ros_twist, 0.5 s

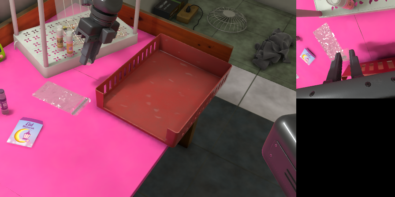R 682 389 91, -9 31 -95, 53 -79 -31, 18. Camera -167 520 766, 68 -26 -68, -26 -96 11

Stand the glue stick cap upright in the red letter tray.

twist: {linear: {x: -0.066, y: -0.061, z: 0.039}, angular: {x: -0.02, y: 0.57, z: -0.47}}
gripper: {position: 0.013}
